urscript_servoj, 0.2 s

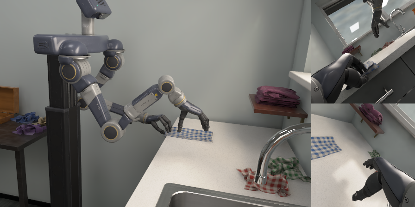R joints 0 40 -7 92 16 -90 -11, 580 -106 1039, 7 4 -100, 91 42 9, 96, tips 15 -10 123, 21 104 125, 4 104 126, -12 104 121, -28 103 103. L joints 11 -31 -2 105 113 -30 -118, 419 142 914, 74 -24 -63, -60 20 -77, 10, tips 15 -33 124, 21 -59 126, 3 -58 127, -13 -55 122, -28 -54 110. Torso joints 647. Base. Camera 690 -1249 1442, -23 94 -25, 97 25 5
servoj([-0.0019, 0.6931, -0.1202, 1.6012, 0.2862, -1.5753, -0.1966]) # right
rq_move(0) # right
set_thumb([0.015, -0.010, 0.123]) # right
set_index([0.021, 0.104, 0.125]) # right
set_middle([0.004, 0.104, 0.126]) # right
set_ring([-0.012, 0.104, 0.121]) # right
set_little([-0.028, 0.103, 0.103]) # right
servoj([0.1968, -0.5410, -0.0266, 1.8375, 1.9660, -0.5294, -2.0584]) # left
rq_move(228) # left
set_thumb([0.015, -0.033, 0.124]) # left
set_index([0.021, -0.059, 0.126]) # left
set_middle([0.003, -0.058, 0.127]) # left
set_ring([-0.013, -0.055, 0.122]) # left
set_little([-0.028, -0.054, 0.110]) # left
set_torso([0.647])
set_base([0.000, 0.000, 0.0000])

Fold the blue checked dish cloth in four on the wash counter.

servoj([-0.0022, 0.6943, -0.1203, 1.5998, 0.2860, -1.5753, -0.1963]) # right
set_thumb([0.015, -0.009, 0.124]) # right
set_index([0.021, 0.103, 0.125]) # right
set_ring([-0.012, 0.105, 0.121]) # right
servoj([0.1883, -0.5415, -0.0175, 1.8373, 1.9545, -0.5257, -2.0434]) # left
rq_move(246) # left
set_thumb([0.015, -0.037, 0.125]) # left
set_index([0.021, -0.052, 0.126]) # left
set_middle([0.004, -0.058, 0.125]) # left
set_ring([-0.013, -0.049, 0.122]) # left
set_little([-0.027, -0.050, 0.109]) # left
set_base([0.000, 0.000, 0.0001])
